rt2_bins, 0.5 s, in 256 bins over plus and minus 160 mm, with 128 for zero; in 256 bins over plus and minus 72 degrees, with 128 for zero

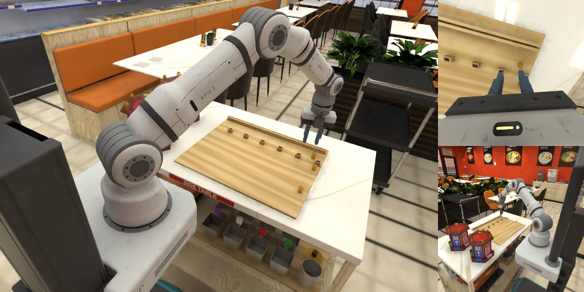R 650 -305 988, 0 0 -100, 27 -96 0, 32. Base. Camera -255 -366 1528, 73 36 -58, 48 -88 6

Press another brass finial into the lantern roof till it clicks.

0 130 110 114 128 128 128 181 128 128 128
